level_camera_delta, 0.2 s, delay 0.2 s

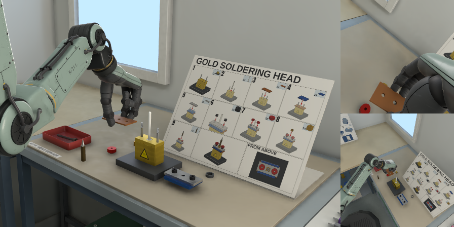R -126 387 1114, 0 100 1, 63 -1 78, 39, tips 19 27 149, 31 84 150, 8 85 149, -13 51 68. Camera 1360, 1 32 95, 100 -4 0

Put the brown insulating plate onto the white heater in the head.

R552437461499501501485t502520496i499489498m500491497r500500500
